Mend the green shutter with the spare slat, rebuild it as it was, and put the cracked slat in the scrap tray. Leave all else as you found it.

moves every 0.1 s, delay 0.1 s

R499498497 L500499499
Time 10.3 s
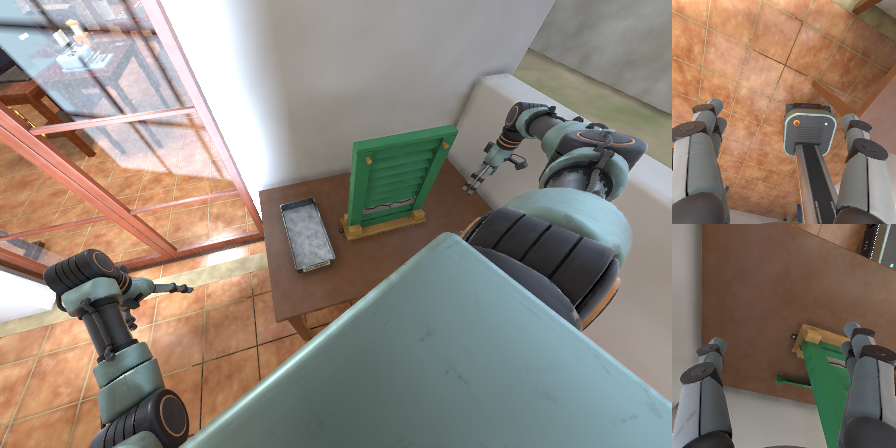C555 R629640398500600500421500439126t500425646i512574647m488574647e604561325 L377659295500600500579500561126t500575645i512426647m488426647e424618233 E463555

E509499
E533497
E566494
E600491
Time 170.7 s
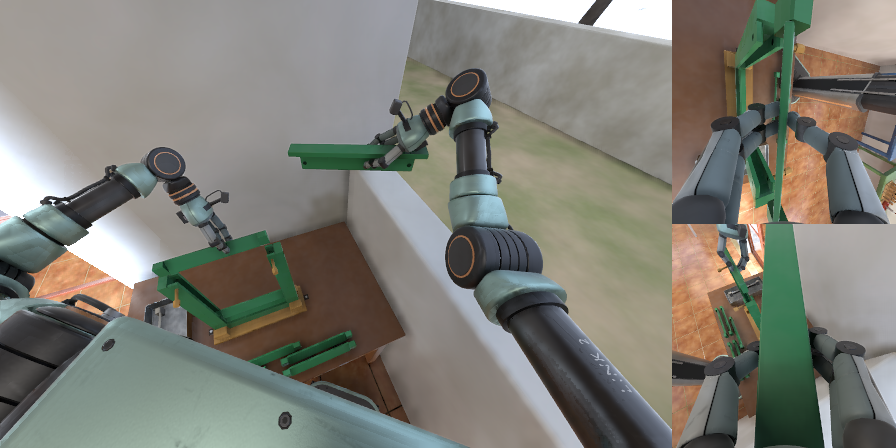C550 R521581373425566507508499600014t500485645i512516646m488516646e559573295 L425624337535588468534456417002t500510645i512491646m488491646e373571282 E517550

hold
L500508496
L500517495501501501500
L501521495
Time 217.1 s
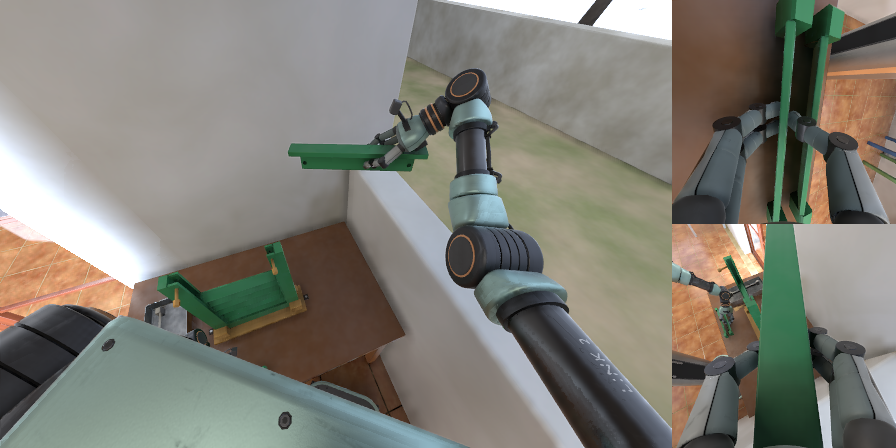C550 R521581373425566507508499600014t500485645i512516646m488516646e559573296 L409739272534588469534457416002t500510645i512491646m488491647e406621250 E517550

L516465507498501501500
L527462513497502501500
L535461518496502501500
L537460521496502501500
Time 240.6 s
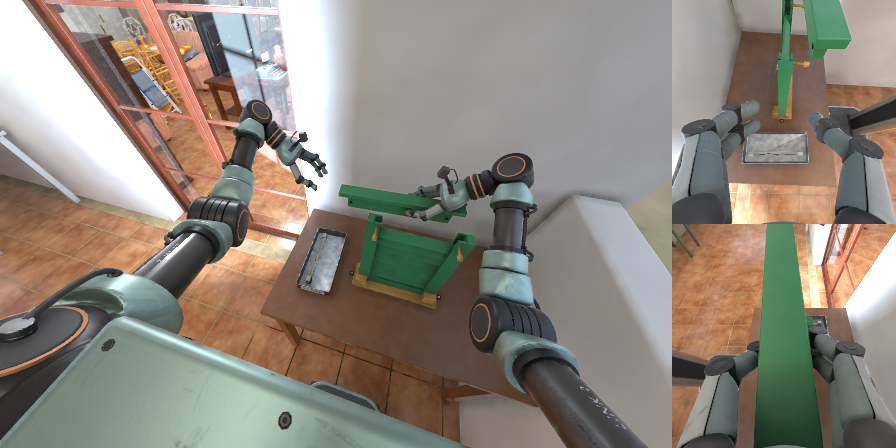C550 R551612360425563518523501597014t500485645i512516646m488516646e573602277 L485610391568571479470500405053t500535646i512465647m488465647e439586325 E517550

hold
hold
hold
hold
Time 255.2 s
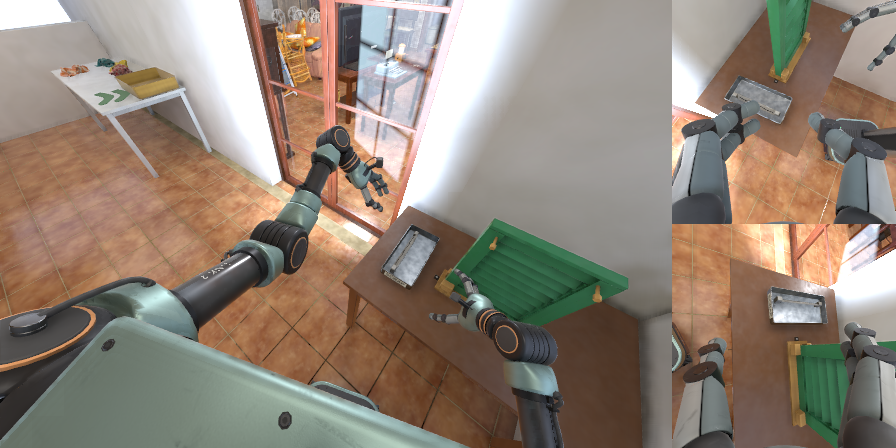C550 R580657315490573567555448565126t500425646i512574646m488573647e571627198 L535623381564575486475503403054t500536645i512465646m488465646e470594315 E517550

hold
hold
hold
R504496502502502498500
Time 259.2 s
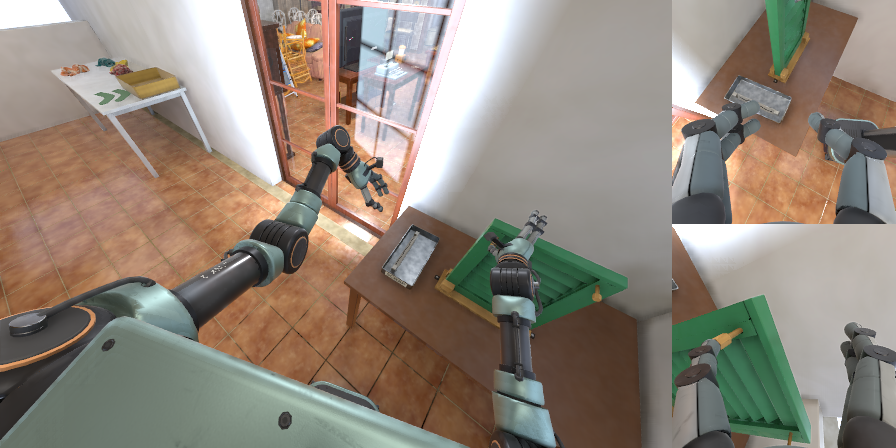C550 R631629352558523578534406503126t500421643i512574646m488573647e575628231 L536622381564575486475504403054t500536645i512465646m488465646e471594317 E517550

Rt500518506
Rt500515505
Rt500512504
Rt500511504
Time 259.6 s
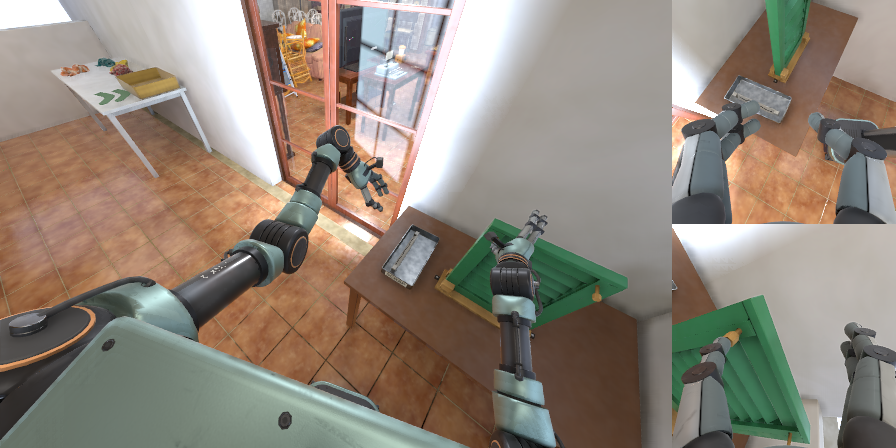C550 R631629352558523578534406502126t500429647i512574646m488573647e575628231 L536622381564575486475504403054t500536645i512465646m488465646e471594317 E517550

R504498504t500509503
R504499506t500508503
R505501508t500507502
R507501510t500506502
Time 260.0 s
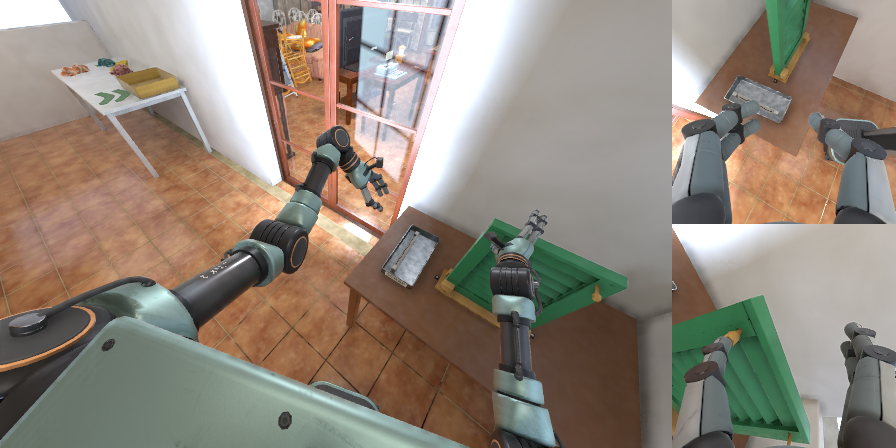C550 R631629352558523578534406502126t500430648i512574646m488574647e575628232 L536622382564575486475504403054t500536645i512465646m488465646e471594317 E517550

R510499511t500506502
R511497511
R511497510t500508503
hold
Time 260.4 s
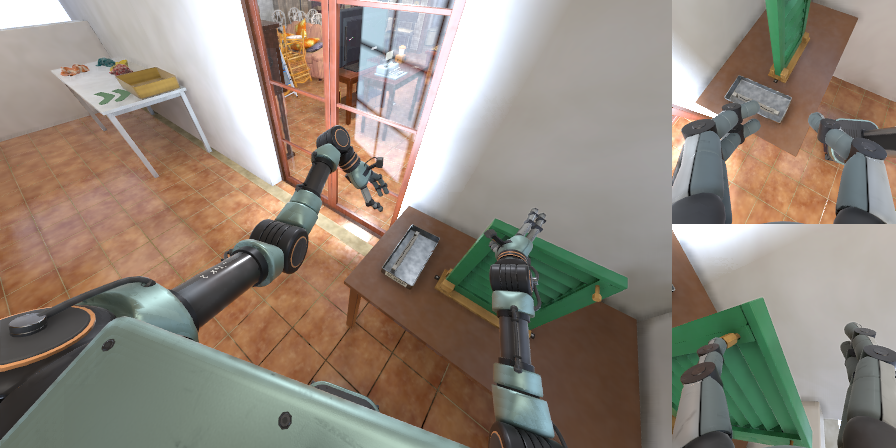C550 R633629355557523579535406502126t500424645i512574646m488573647e577627234 L536622382564575486475504403054t500536645i512465646m488465646e471594317 E517550

hold
Rt500512504
R508499507
R509499507t500513504
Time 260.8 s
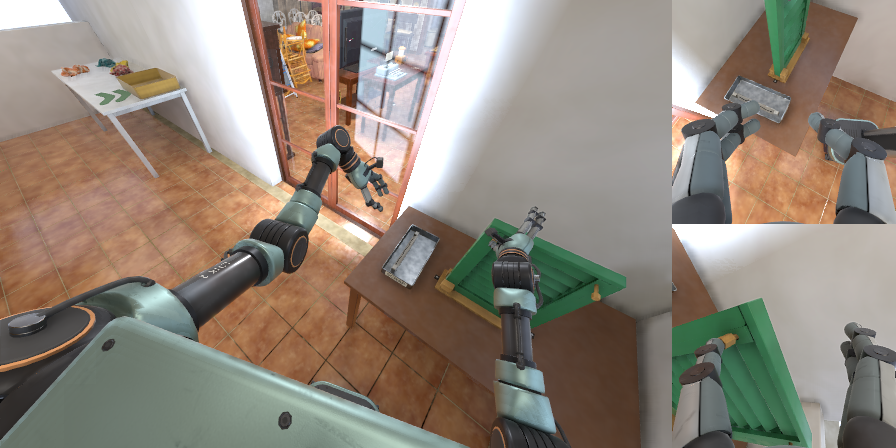C550 R634629356557524579535406504126t500423645i512574646m488573647e578627236 L536622382564575486475504403054t500536645i512465646m488465646e472593318 E517550

R511498508t500513505
R514497509
R513497509
R512498509t500516506
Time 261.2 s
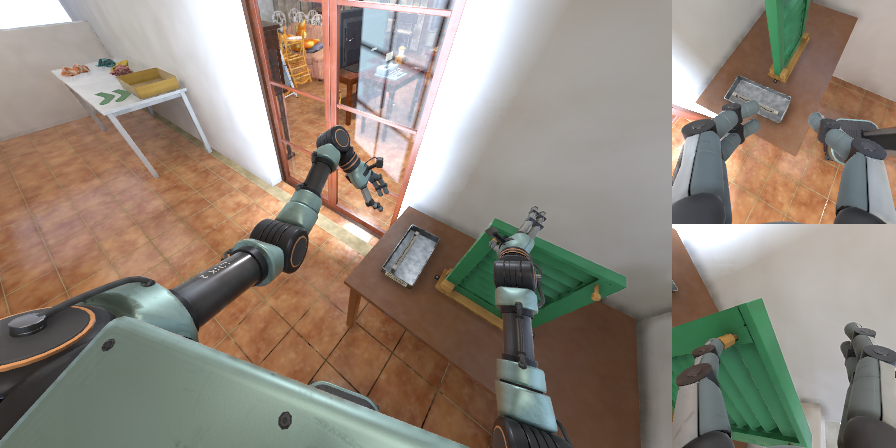C550 R635629357556525579536407504126t500421644i512574646m488573647e579627237 L536622382564575486475504403054t500536645i512465646m488465646e472593318 E517550

Rt500518507
Rt500519507
R512499509t500520507
R513499511t500521507
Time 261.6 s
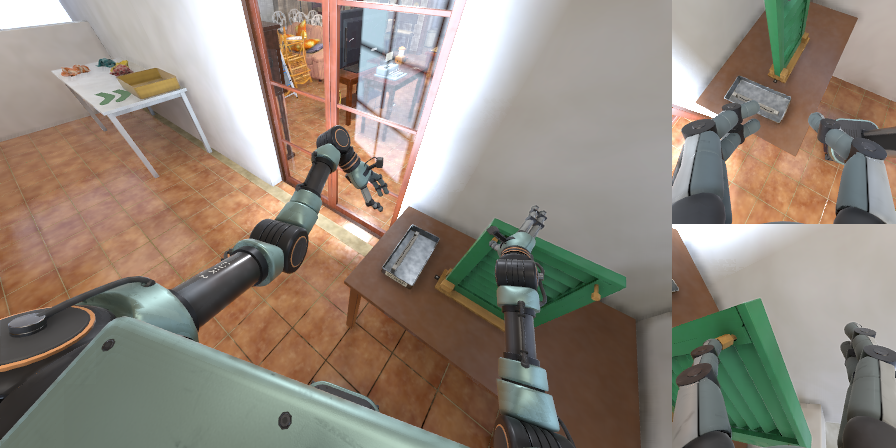C550 R635629357556526579536407505126t500421643i512574646m488574647e579626237 L536622382564575486475504403054t500536645i512465646m488465646e472593318 E517550

R515499512t500522508
R515499512
Rt500524508
Rt500523508
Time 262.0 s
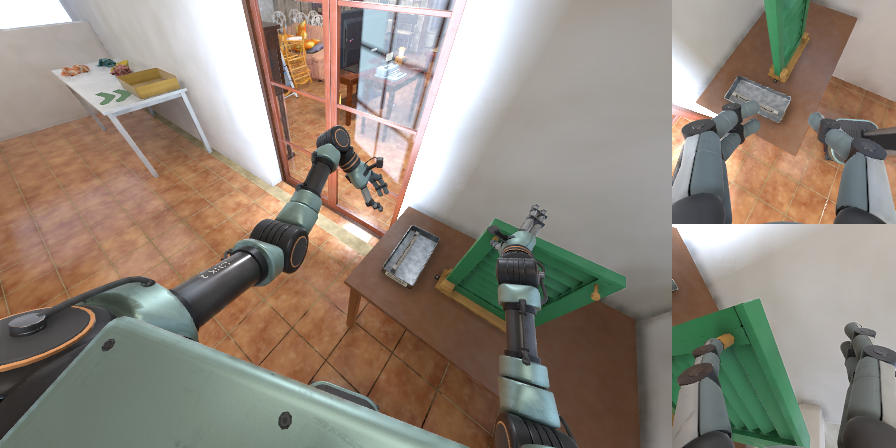C550 R636629358556526579536407505126t500422644i512574646m488573647e580626238 L536622382564575486475504403054t500536645i512465646m488465646e472593318 E517550

Rt500523508
R511498508t500524508
R506498502
R500498495t500524507
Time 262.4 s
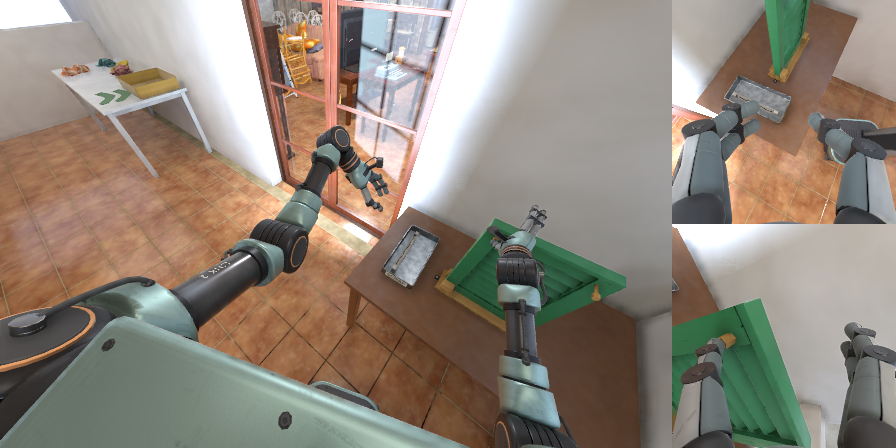C550 R635629358556526579536407506126t500424645i512574646m488574647e580626238 L536622382564575486475504403054t500536645i512465646m488465646e472593318 E517550

R493497487
R491494478504502495500
R500494466501502493500t500511502
R512498458497501491500t500494498
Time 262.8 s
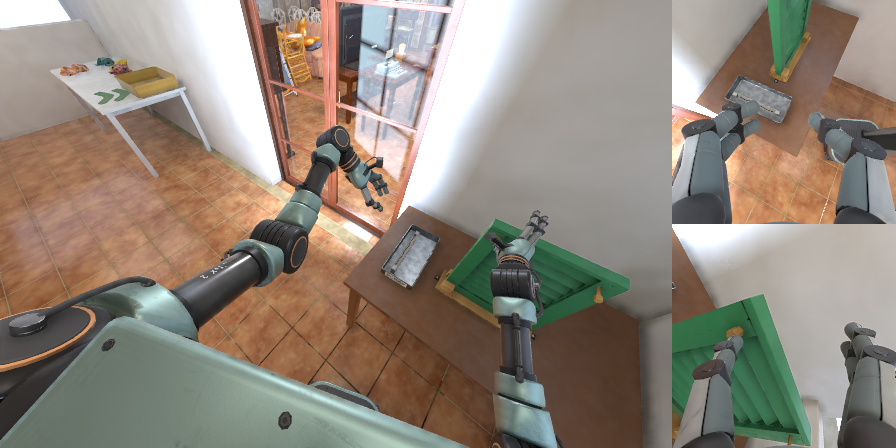C550 R631629349558522578533406502112t500444652i512574646m488573647e574628228 L535623381564575486475503403054t500536645i512465646m488465646e470593315 E517550

R523499455495500489500t500483495
R530500456493500489500t500482494
R532501458492501489500t500487496
R533501459491501489500
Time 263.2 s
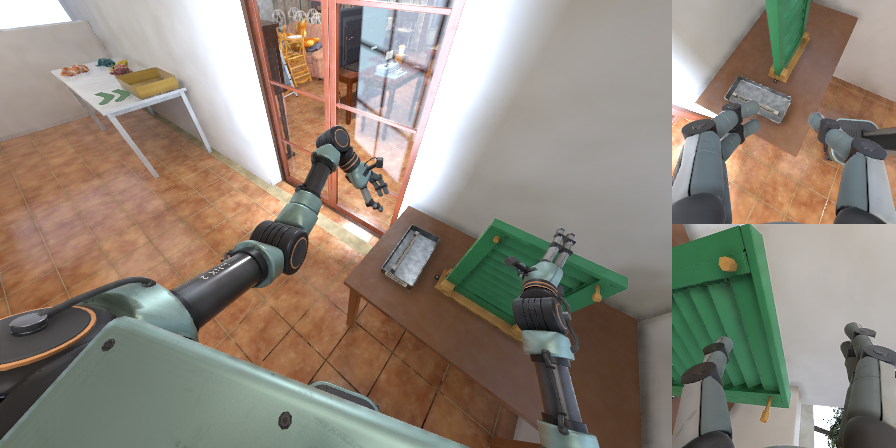C550 R642629332561520576519402511126t500429647i512574646m488573647e586625212 L535622381564575486475504403054t500536645i512465646m488465646e470594316 E517550

R533500459491501489500
R533498459490500489500
R535497462490500489500
R535496468491501490500
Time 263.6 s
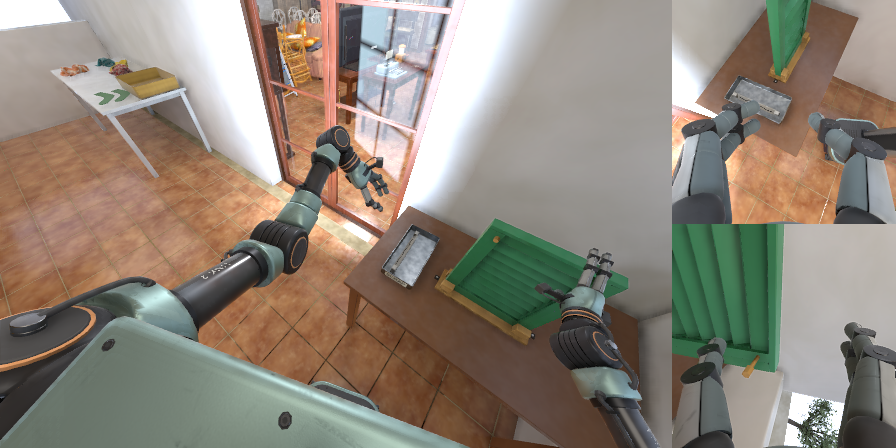C550 R656629315565520574503403524126t500425646i512574646m488574647e604611195 L535622381564575486475503403054t500536645i512465646m488465646e470594316 E517550

R528496479494501492500
R519497488496501495500
R510497494498500497500
hold
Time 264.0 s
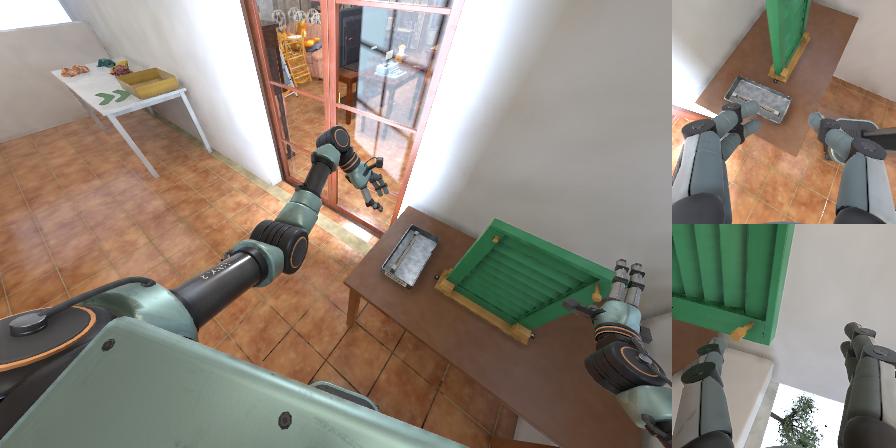C550 R667628308567520572494405532126t500425646i512574646m488573647e617596190 L535622381564575486475503403054t500536645i512465646m488465646e470594316 E517550

hold
hold
hold
R499499500
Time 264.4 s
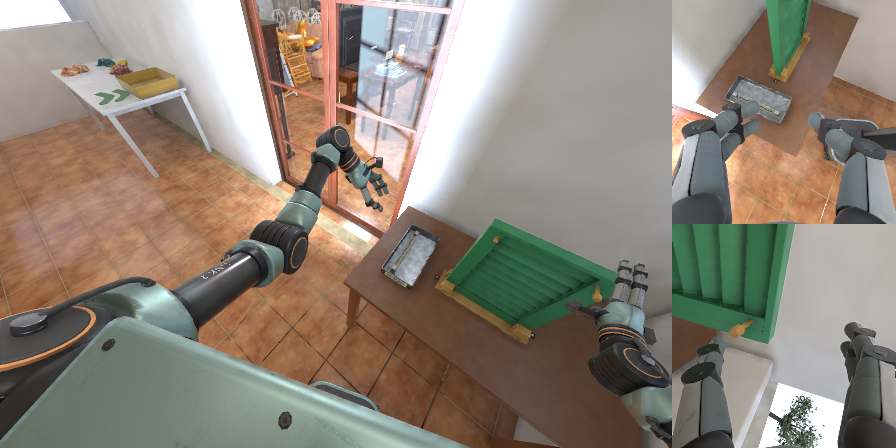C550 R667628307567520572493406532126t500425646i512574646m488573647e618594189 L535622381564575486475503403054t500536645i512465646m488465646e470594316 E517550

R503499504
R506498508
R507498509
R506498508
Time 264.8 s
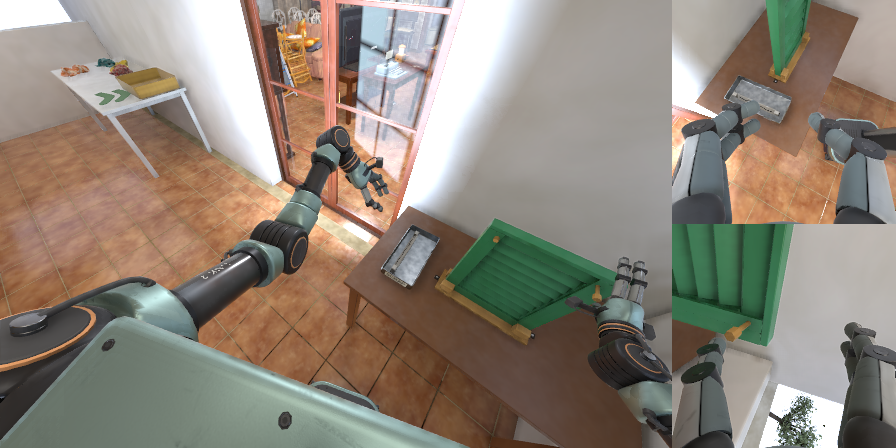C550 R669628310567520572493406532126t500425646i512574646m488573647e617597191 L535622381564575486475503403054t500536645i512465646m488465646e470594316 E517550

R505498507
R505496507
R505496507
R506497509t500504501
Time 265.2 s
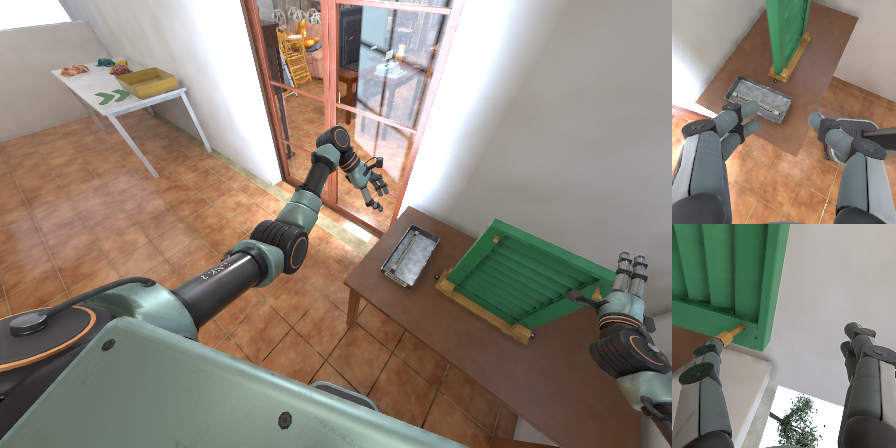C550 R672628313567520571494406533126t500420644i512574646m488574647e616600195 L535622381564575486475504403054t500536645i512465646m488465646e470594316 E517550

R507498511t500507503
R507497511t500510504
R505497509t500513506
Rt500516507
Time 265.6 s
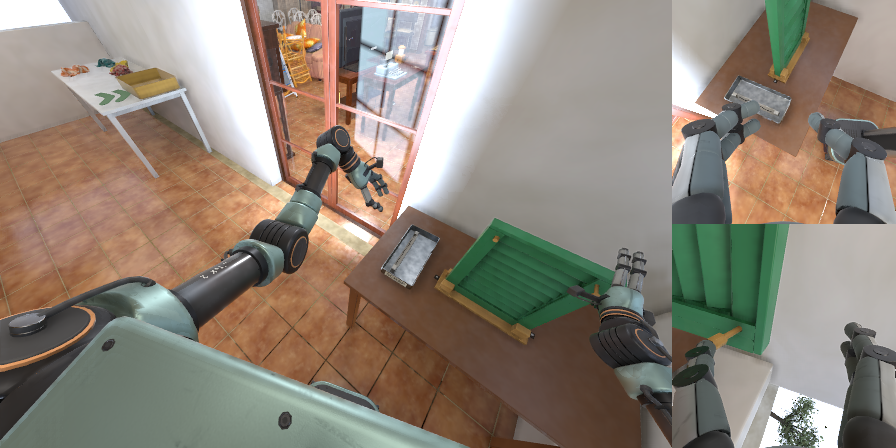C550 R674628316567522571495406534126t500415640i512574646m488573647e615602198 L535622382564575486475504403054t500536645i512465646m488465646e471593317 E517550

R502496505t500519508
Rt500521509
R502495505t500522509
R502492506t500524509
R502490508t500525509
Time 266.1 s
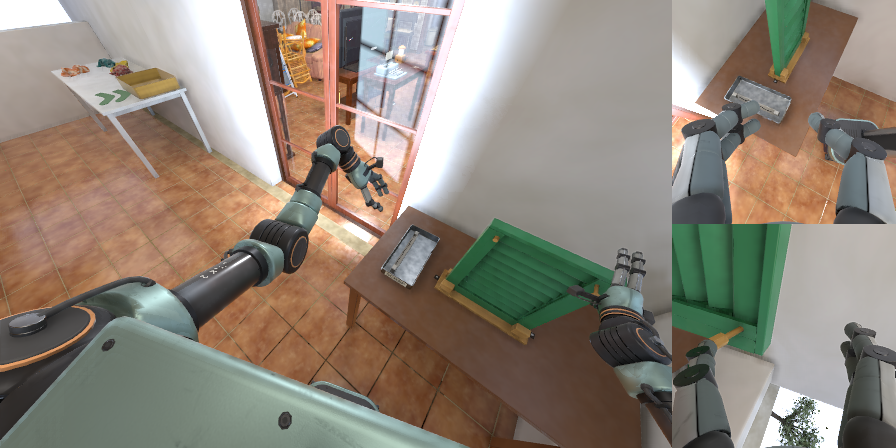C550 R674629316567523570496406535126t500417641i512574646m488573647e615602199 L535622382564575486475504403054t500536645i512465646m488465646e471593317 E517550

R505490512t500525509
R508492515504498497500t500526509
R511494517t500525508
R512497517t500523507
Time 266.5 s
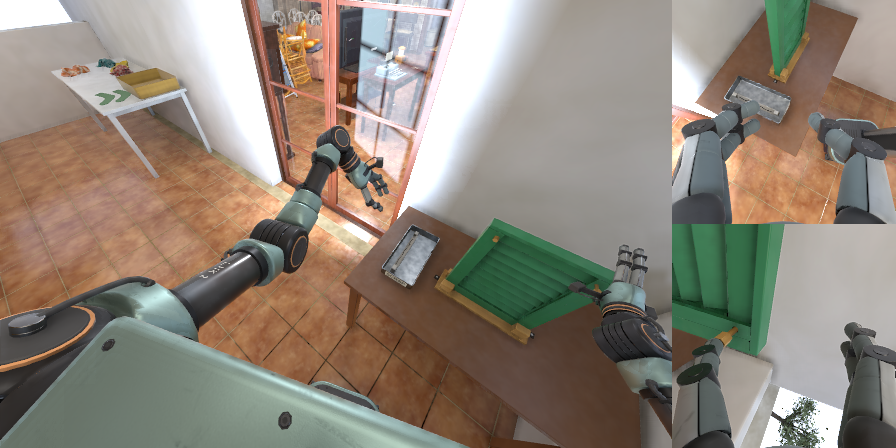C550 R675626318567524570496407536126t500424645i512574646m488574647e617602201 L536622382564575486475504403054t500536645i512465646m488465646e471593318 E517550

R512497515
R511497514
R510496513t500525508
hold
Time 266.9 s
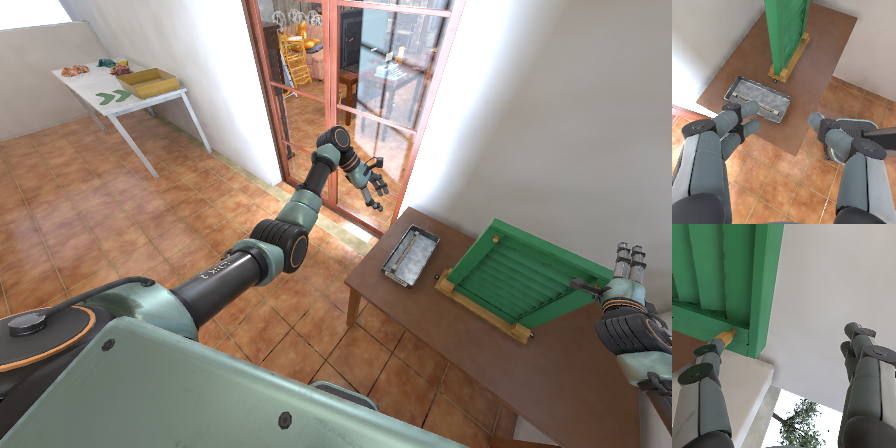C550 R676627319567526570498407537126t500423644i512574646m488573647e617603204 L536622382564575486475504403054t500536645i512465646m488465646e472593318 E517550

Rt500526508
hold
hold
R510497510t500527507
R511498510
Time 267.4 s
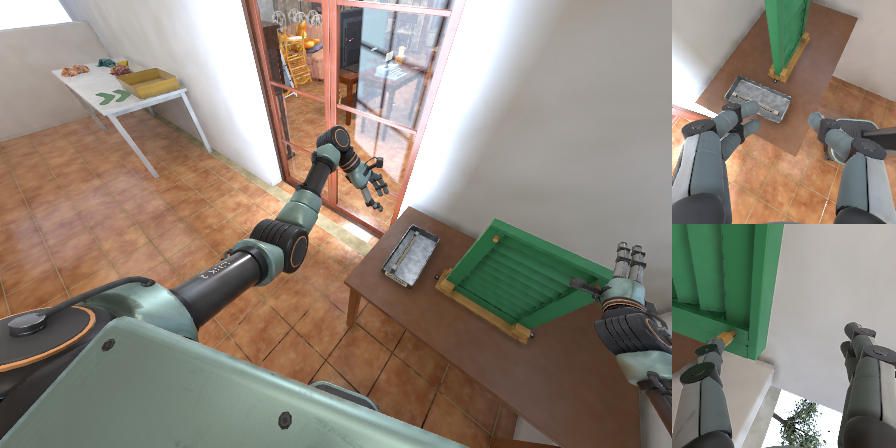C550 R676627320567526570498407537126t500423645i512574646m488573647e617604203 L536622382564575486475504403054t500536645i512465646m488465646e472593318 E517550

R513499512
R513498513t500526507
R511496513
hold
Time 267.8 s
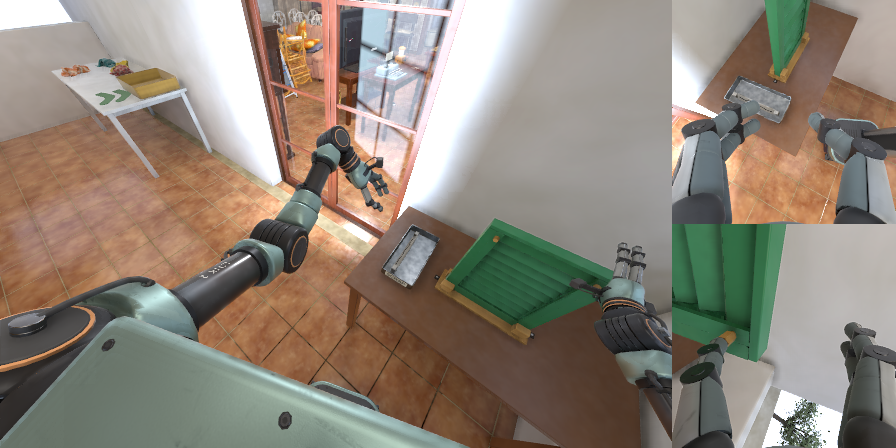C550 R678628320566526570498407537126t500426646i512574646m488573647e616605205 L536622382564575486475504403054t500536645i512465646m488465646e471593318 E517550

Rt500523506
hold
R507494509t500522506
R509494511
R510494513t500522506
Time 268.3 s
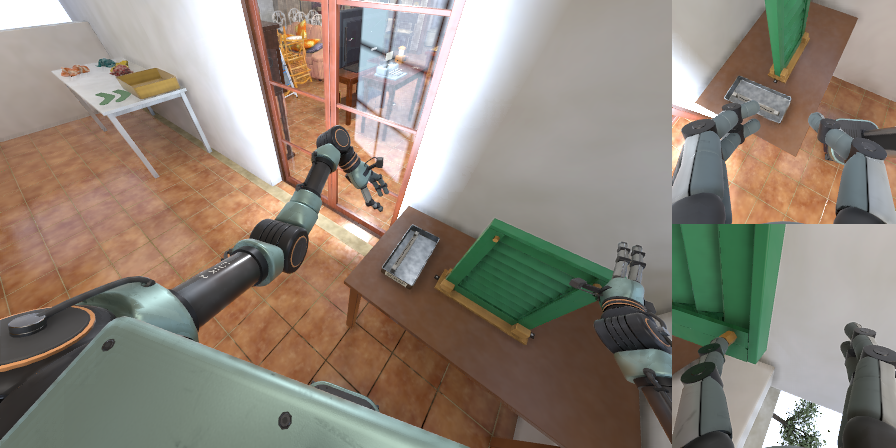C550 R678628320567525570497407536126t500427646i512574646m488573647e615605205 L536622382564575486475504403054t500536645i512465646m488465646e471593318 E517550

Rt500522506
Rt500522506
hold
hold
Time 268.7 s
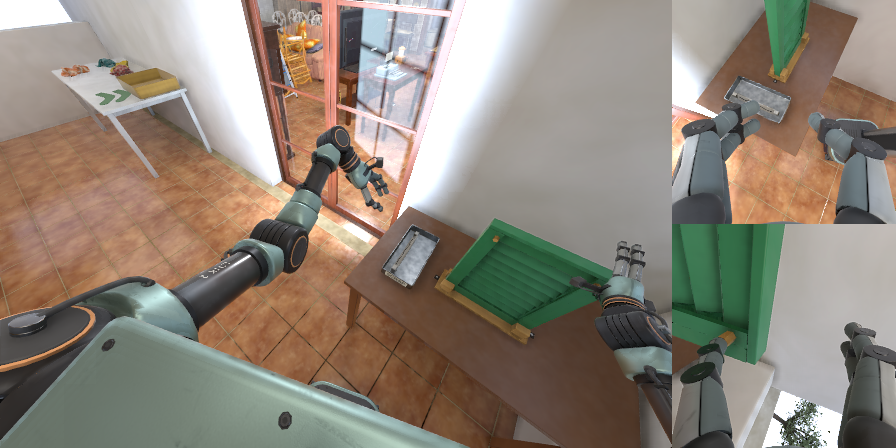C550 R679628321566526570498407537126t500425646i512574646m488573647e616605206 L536622382564575486475504403054t500536645i512465646m488465646e472593318 E517550

R505495506t500522506
R499494500
R491494491t500521506
R483492482t500519505
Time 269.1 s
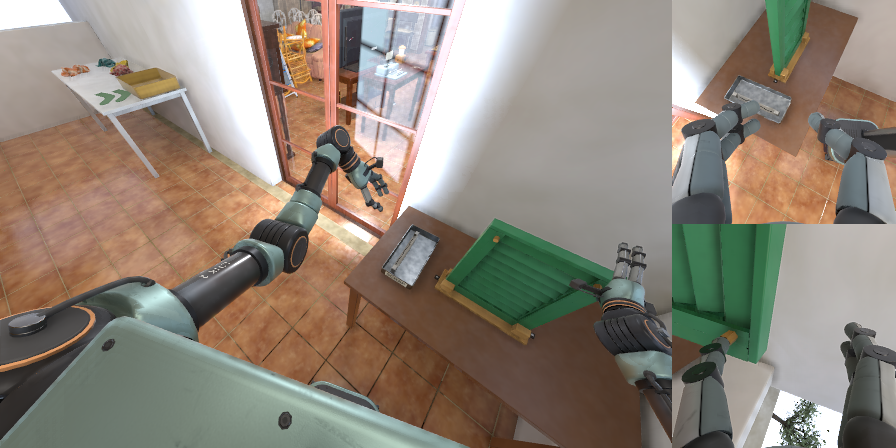C550 R677628319567524570497407536126t500430647i512574646m488574647e615604203 L535623382564575486475503403054t500536645i512465646m488465646e470593317 E517550

R477492476t500511503
R475494472t500490497
R479496476t500482495
R485497483t500483494
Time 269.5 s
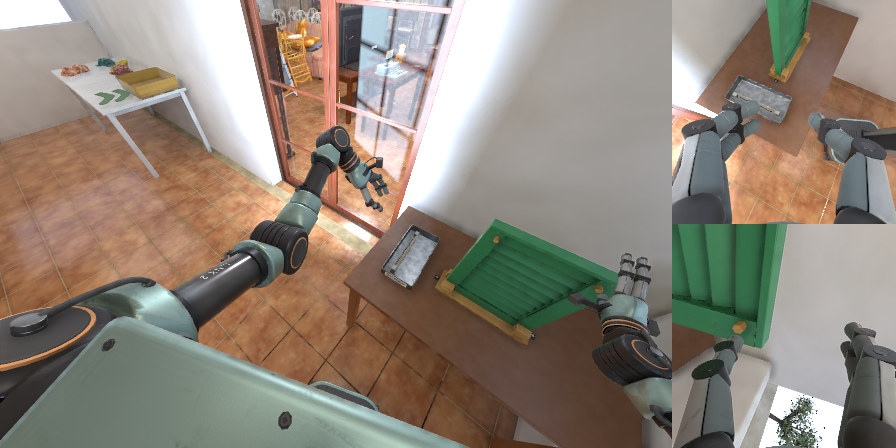C550 R668626309566520572494406532117t500439650i512574646m488574647e618595192 L535622381564575486475504403054t500536645i512465646m488465646e470594316 E517550

R493499493t500490496
R497499498t500495498
hold
hold
